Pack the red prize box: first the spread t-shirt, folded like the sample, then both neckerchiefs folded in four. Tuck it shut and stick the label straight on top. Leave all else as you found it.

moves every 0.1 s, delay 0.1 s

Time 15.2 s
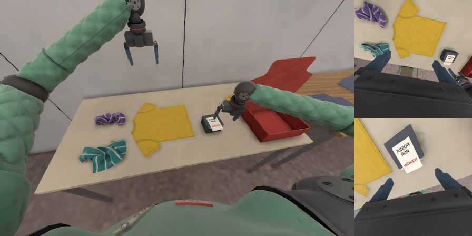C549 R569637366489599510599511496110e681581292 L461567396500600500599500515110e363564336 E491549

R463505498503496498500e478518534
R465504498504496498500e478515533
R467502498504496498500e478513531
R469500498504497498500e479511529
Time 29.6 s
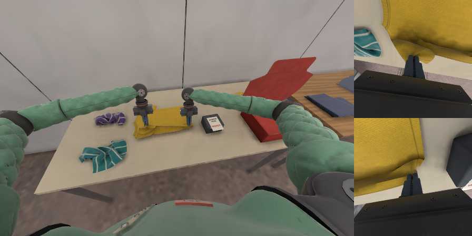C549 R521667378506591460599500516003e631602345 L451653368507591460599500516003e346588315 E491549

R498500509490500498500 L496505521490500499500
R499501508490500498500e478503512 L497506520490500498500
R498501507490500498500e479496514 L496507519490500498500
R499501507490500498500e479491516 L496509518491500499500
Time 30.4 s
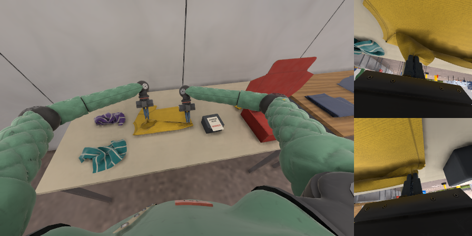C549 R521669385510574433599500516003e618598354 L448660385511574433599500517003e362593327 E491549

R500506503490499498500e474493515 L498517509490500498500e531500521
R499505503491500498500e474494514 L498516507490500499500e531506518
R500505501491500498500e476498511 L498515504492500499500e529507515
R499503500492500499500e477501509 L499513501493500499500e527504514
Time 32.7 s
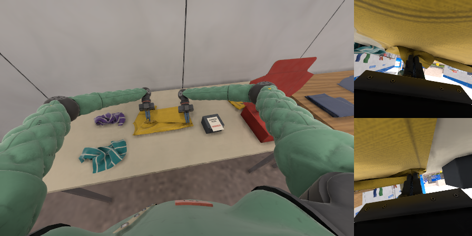C549 R520674387513554417599500516003e605588363 L447671390514554417599500517003e377589337 E491549

R501493495e494501502 L501487492
R501495493e495503501 L501490491
R501496493 L501494489
R500497493 L501498489
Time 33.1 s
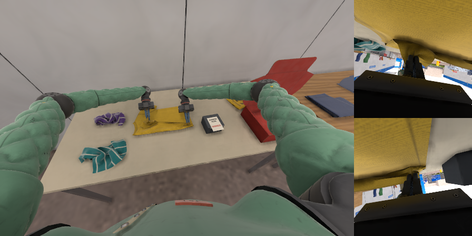C549 R521672386513554417599500516003e607586363 L448667388514554417599500517003e374585337 E491549

R500498493 L502501490
R501500493 L501505490
R501502494 L501507491
R501502495 L500508494
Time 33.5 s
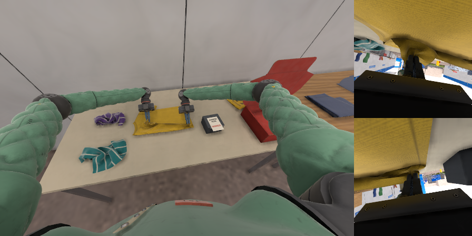C549 R521671383513554417599500516003e608586363 L449667384514554417599500517003e371586335 E491549

R501502497 L500508496
R500502498 L500507497
L500505498
L500502499
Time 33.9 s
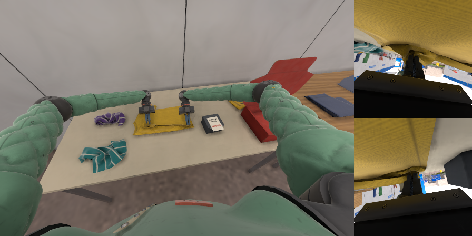C549 R521673382513554417599500516003e608587362 L449672382514554417599500517003e371588334 E491549

R500499499
hold
hold
R500498498502500500500 L500496497502500500500
R500497498504500501500 L500492495504500501500
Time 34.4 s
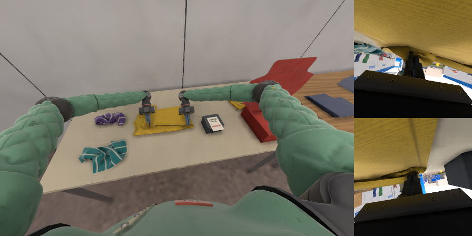C549 R521673382513554417599500516003e608587362 L449673382514554417599500517003e372589334 E491549

R500495497506500501500 L500487493506500501500
R500493496508500501500 L501484492508500501500e492487499
R500492496510499502500 L501481490510500501500
R501492496511500502500e506490500 L501480489511500502500
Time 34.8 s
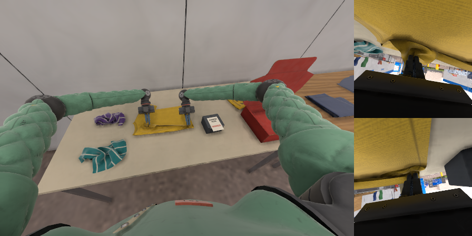C549 R521672381513561422599500516003e612584361 L449668379513561422599500517003e366583332 E491549

R501493496512500502500 L501482488511500502500
R500494495512500502500 L502485487511500502500
R500496495511500502500 L502490486512500502500
R501497495511500502500 L502494485512500502500
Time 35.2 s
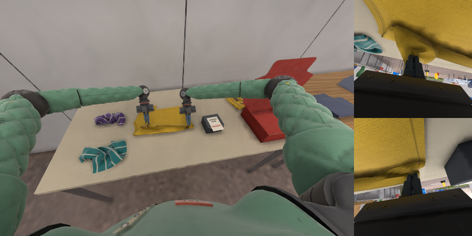C549 R522670380511574434599500516003e619579360 L450661375511574434599500517003e358575329 E491549

R501498494512500502500 L502496484511500502500
R500497494512500502500 L503496483512500502500
R501497494512500502500 L503497483512500501500
R501497494512500502500 L502497483511500501500e492493494
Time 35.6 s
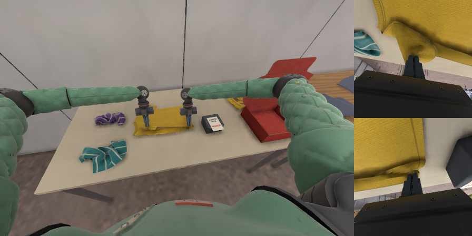C549 R522669378509585448599500516003e625576357 L451660368508585448599500517003e351571324 E491549

R501498495510500501500 L502497485510500502500
R501498496508500501500e503496499 L502497488509500502500
R500498496507500501500e501496500 L501498490507500501500
R500498497505500501500 L500498493504500500500
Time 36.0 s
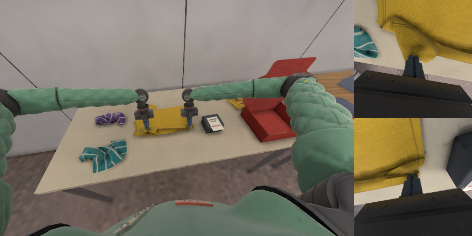C549 R522668376506592462599500516003e630573355 L452659362506592462599500517003e346567321 E491549

L500498496502500500500
hold
hold
hold
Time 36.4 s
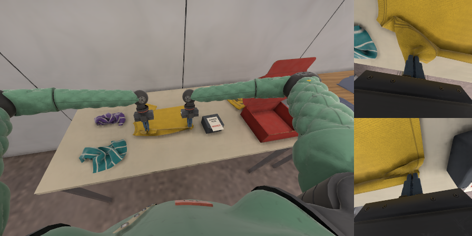C549 R522668375506594466599500516003e631572354 L452659361506594466599500517003e345567320 E491549

hold
R500498499499500500500 L500499500499500500500
R499499500497500499500 L499499502496500499500
R499499501494500499500 L498499505493500499500
R499499503491500498500 L498499507491500499500
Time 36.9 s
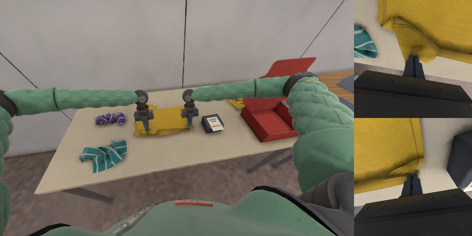C549 R522668376506593464599500516003e630573355 L452659361506593464599500517003e345567320 E491549

R499499503489500498500 L498499509490500498500
R499500503488500498500 L497499510489500498500
R500500503488500498500 L497499511488500498500
R500499503487500498500 L497500511487500498500
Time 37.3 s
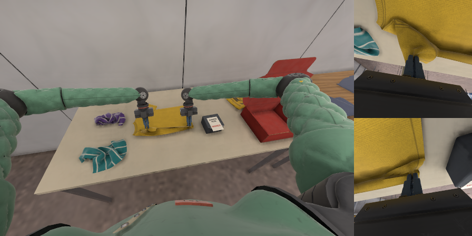C549 R522669377508586449599500516003e626575357 L451659365509586450599500517003e349570323 E491549

R499500504488499498500 L497503511488500498500
R499501504488499498500e476510510 L497506512488500498500
R499502504487500497500 L497507513488500498500
R499502504487500497500 L497507513488500498500e526515517
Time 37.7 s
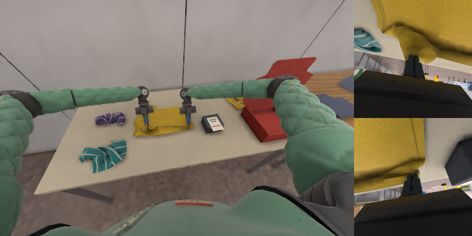C549 R522669379511574434599501516003e619579360 L450660371511574434599500517003e355575327 E491549

R499503504488500498500 L497509512488500498500
R500503505488500498500 L497510512488500498500
R499504504488500498500 L498512511488500498500
R499505503488499498500 L498514509488501498500
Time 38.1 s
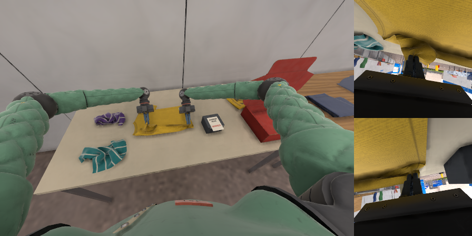C549 R522670381512562422599500516003e611584362 L449664376513562423599500517003e364581332 E491549

R499505502489499498500e472514506 L498515508489501498500
R500505502491500498500e472506508 L498515506491500499500
R499503501493500498500e474503508 L499510504493500499500
R499501500495500499500 L499507502495500499500
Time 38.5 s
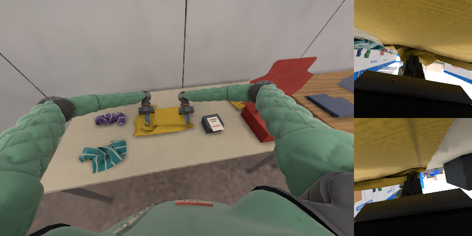C549 R521674383514545412599500516003e603588364 L448671381515545412599500517003e374590335 E491549

Re483503505 L499503501
R501499500
hold
hold
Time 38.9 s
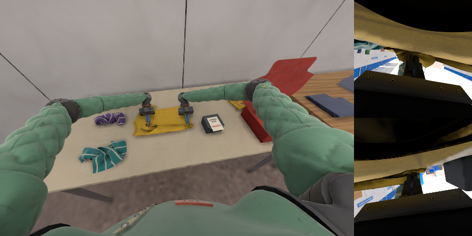C549 R521674384514541410599500516003e600587365 L448674382516541410599500517003e377593336 E491549

hold
hold
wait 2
R500499499500499500521 L500498501
R500499500 L501498504
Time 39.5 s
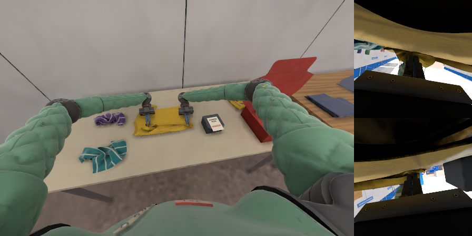C549 R521674384514541410599500516003e600587365 L448674382516541410599500517003e377593336 E491549

R499499501 L501498508
R499498502 L502499511
R499498502 L503499512
R499498502 L503498512
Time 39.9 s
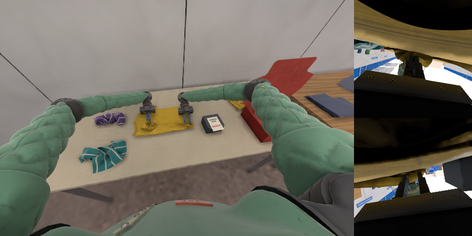C549 R521674385515541410599500517024e599587366 L449674387516541410599500517003e380593338 E491549

R499498502 L501498512e526504511
R499498502 L502498511e528502513
R500498502 L502498509e526502511
R500498501 L500498506e522503509
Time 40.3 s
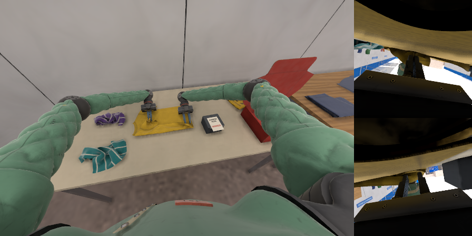C549 R521674386515541410599500517024e598587366 L450674392516541410599500517003e386593341 E491549

L500499502e518505506
Le516506505
hold
hold
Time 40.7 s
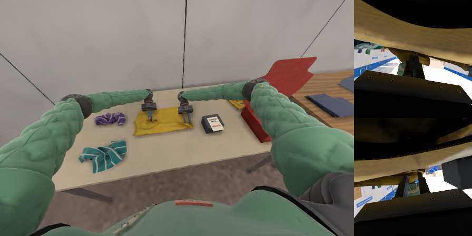C549 R521674386515541410599500517024e598587366 L450674394515541410599500517003e389591342 E491549

hold
hold
L499498499500500500533
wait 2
L500499498
hold
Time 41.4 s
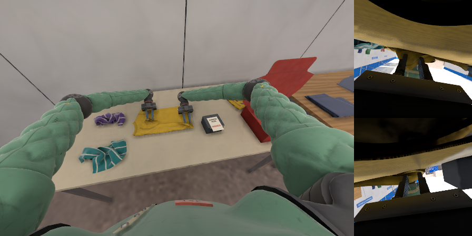C549 R521674386515541410599500517024e598587366 L450674394515541410599500517036e389591342 E491549

hold
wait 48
R499495502502500500494 L499499503e520505507
R498492505505500500500 L498499508e526501510
R499489505508500501500 L496497513501500500500e530497512
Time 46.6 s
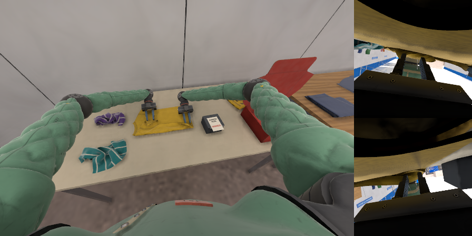C549 R520674387515542410599500517024e598586366 L450674394516541410599500517036e390591343 E491549

R500487502510500502494 L494495517502500500500e533495513
R501484498513500502500 L493491521504501501500e535494514
R501484496515501502496 L492490523505501501500e536496513
R501483495516501503500 L492488525506500501500e535499511
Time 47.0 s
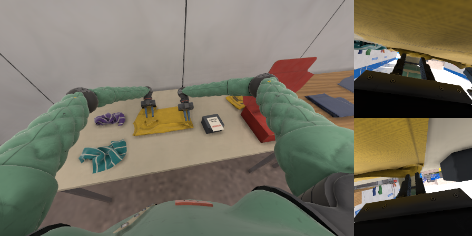C549 R520669388514555418599500517012e604579365 L448673402515543411599500517036e397585347 E491549

R501484495515500503500 L493487524507500501500e531502508
R502486495515500503500 L492485524509500502500e527501508
R502490492515500502500 L492486522510500502500e524500507
R503494489516500502500 L493485522510500502500e524500507
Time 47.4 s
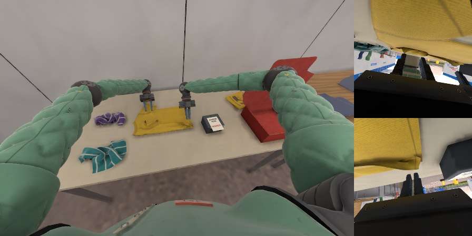C549 R521663387511571431599500516007e614570363 L445668412515551415599500517036e402579350 E491549

R504498486515500502500 L493485523510500502500e526501507
R505500485515500503500 L493488523510501502500
R504500485515500503500 L492490525511500502500
R504500486514500502500 L493496521511500502500
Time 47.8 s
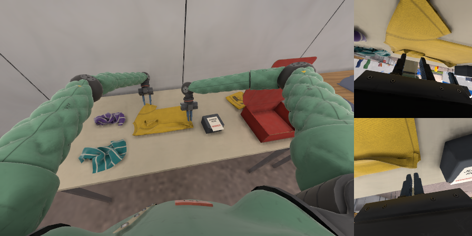C549 R523662382509586449599500516007e625564358 L442662423513563424599500517036e405573352 E491549

R503500488512500502500 L494502518510500501500
R501499490509500502500 L495506513507500501500
R501499493506500501500 L496506507505500501500
L497502502
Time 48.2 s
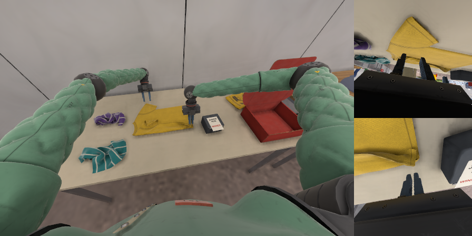C549 R524662377505594467599500516007e632563354 L440662434512574434599500517036e409573353 E491549

R500499498 L498499499
hold
hold
R500499498502500500507 L500498492503500501494
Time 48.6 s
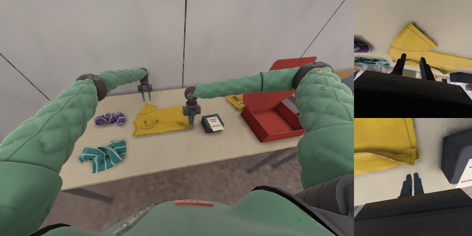C549 R525663376505595470599500516007e633562353 L439663436511576436599500517036e409574353 E491549

R500500497504500500500 L501497485506500501500e486490499
R500501495505500501500 L501495478508500501500e472480494
R500502494507500501500 L503493472510500501494e466478492
R501503494508500501500 L504493466512500502500e461477488
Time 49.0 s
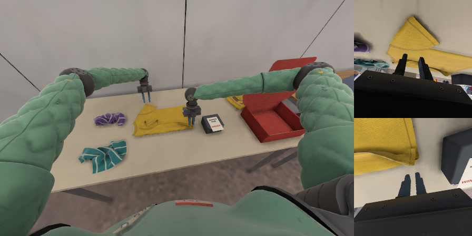C549 R525664375504597475599500517014e634562352 L440663430510581442599500517030e397565351 E491549

R500503494509500502500e499504499 L504492462514500502494e461474485
R501504494510500502500e504502497 L505495458515500502500e464475483
R501504494510500502500e504502497 L506496458515499502495e468479483
R501505494510500502500 L506501458515499502500e473482484
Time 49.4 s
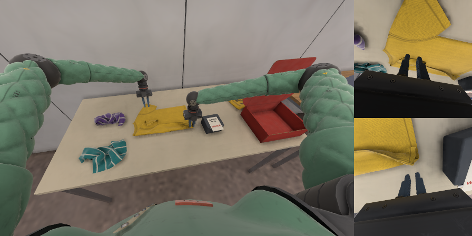C549 R526666373502599488599500516014e638562351 L442661415506591459599500516019e376549343 E491549

R500505495510500502500 L506503459515500502500e476490485
R500508495510500501500 L507506458515500502500e475502484
R500510497510500501500 L506506459515500502500e478502485
R500510498510500502500 L505508461515500502500e478511485
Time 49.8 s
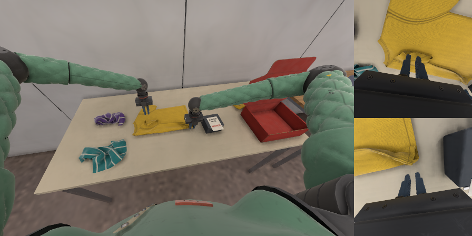C549 R526669372499600503599500516014e640564349 L445662397503598481599500517014e362542335 E491549

R500511497510500502500 L506512463516500502500e481516487
R500510498509500501500 L505518471514500502500
R500508499508500501500 L503523479512500502500e496523498
R500506499506500501500 L502521488509500502500e494532497
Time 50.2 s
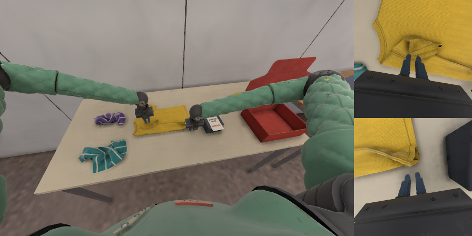C549 R526673371497599516599500517014e642568348 L448667384500600502599500517014e355544329 E491549

R499504498504500501500e498505501 L500516492507500501500e496527497
R499501498503500500500e497503502 L500508495
hold
hold
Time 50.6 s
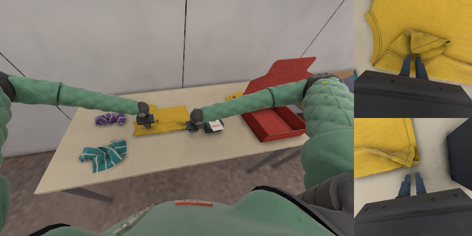C549 R526676371496597524599500516014e643570347 L448676379498599515599500517014e352553327 E491549

hold
R499499502 L499499502
R498499506 L498500505
R497499509 L498500508
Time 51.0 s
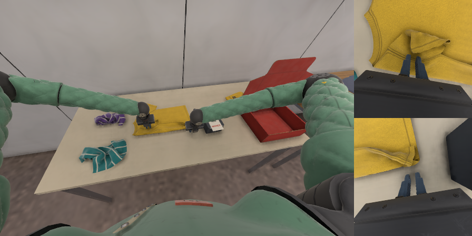C549 R526676372496597524599500516014e642570347 L448676379498599515599500517014e352554327 E491549

R497499511 L497499511
R497499514 L497499514
R496499517 L497499516
R496498517499500500500e489499508 L497499516
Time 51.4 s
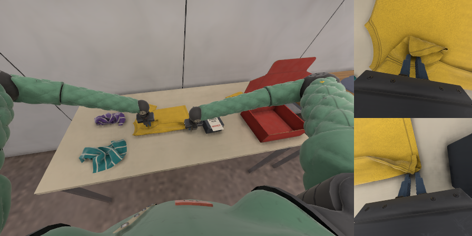C549 R525676377496597524599500516014e641570348 L447676385498599514599500517014e353554328 E491549

R496498518e488497509 L496499517500500500500
R495499517499500500500e488498509 L496499516499500500500
R496499517498500500500 L496499516499500500500
R496499517498500500500 L496499516e509503507
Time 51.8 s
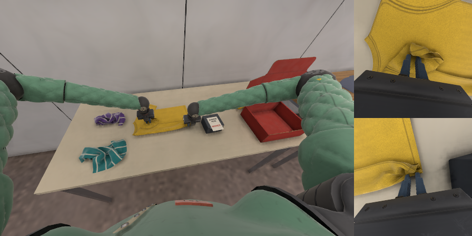C549 R524676384496597523599500516014e637568351 L446676391498599514599500517014e355554329 E491549

R495499517498500500500 L496499516499500500500e509503507
R496499516498500499500 L496499516e509504507
R497499516497500499500e486500509 L496499516499500500500
R496499515497500499500 L496499515499500500500
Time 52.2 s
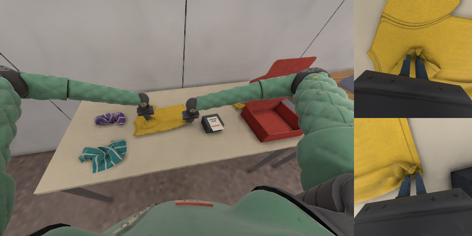C549 R522676392496598520599500516014e634568353 L445676399498599512599500517014e357554331 E491549

R496499513498500500500 L497499512499500499500
R498501509498500500500 L497500508
R499498506 L498497506499500500500
R498496506497500499500 L499496505498500500500
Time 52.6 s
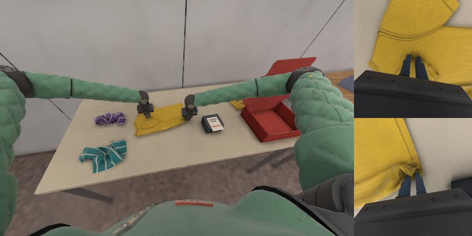C549 R521677399497599515599501516014e631567355 L443677405499599510599500517014e359555332 E491549

R498494506495500498500 L499494505496500499500
R496491509492500498500 L498491508493500499500
R495488513489500498500 L498489512491500499500
R494485516486500498500e476495514 L498486514489500498500
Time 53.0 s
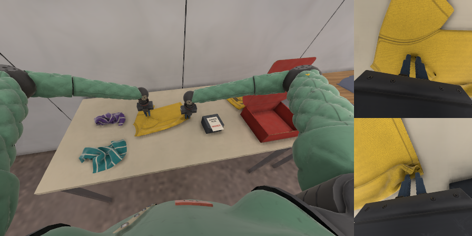C549 R520675402499600507599500516014e628566357 L443675409500600503599500517014e361555334 E491549

R495484517485500498500e472499515 L497485515488500498500
R494484519484500497500e469504515 L497485516487500498500
R494487519484500497500e465507516 L498487516486500498500
R494491519484500497500 L497491515486500498500
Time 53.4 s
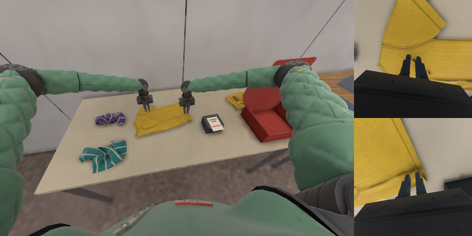C549 R518670409502599488599500516014e619564362 L442670415502599488599500516014e367557337 E491549

R494493519484500497500 L498493516487500497500
R494495519485500497500 L497495515487500498500
R494496519484500497500 L497495515487500498500
R494496520484500497500 L498495515487500498500
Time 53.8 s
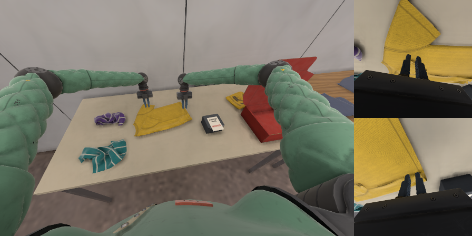C549 R516666418506593464599500516014e605567367 L441667422506594467599500517014e376562342 E491549

R494496519485500497500 L498496515487500498500e551525518
R495496517486500497500 L498496514489500498500e553525518
R496496514489500497500 L498496511491500499500
R497496510492500498500 L499496507493500499500
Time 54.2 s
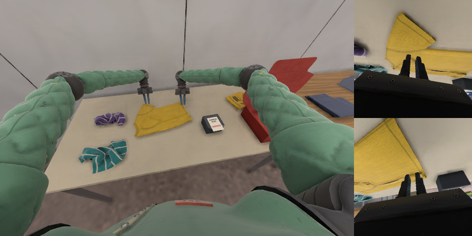C549 R513666428509579440599500516014e587574371 L440666430509584447599499517014e391570348 E491549

R498496506494500499500 L499497503495500500500
R499497502 L498498500497500500500
hold
R500499499
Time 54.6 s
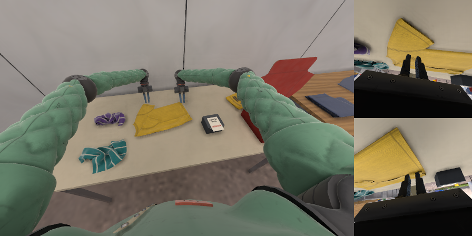C549 R512665431510573433599500516014e578577372 L440665432511579440599500517014e400574350 E491549

hold
hold
B502500500
B505500500
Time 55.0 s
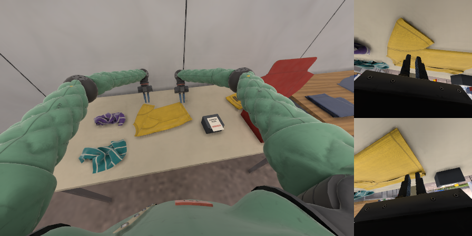C549 R512665432511573433599500516014e578577372 L440665433511579440599500517014e400574350 E491549

B509500500
B512500500
B514500500
B516500500
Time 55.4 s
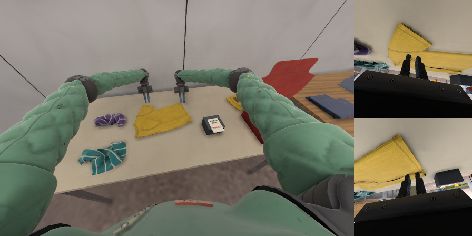C549 R512665432511573433599500516014e577577373 L440665433511579440599500517014e401574351 E491549

R500497498 B517500500
B517500500
B517500501
B516500501
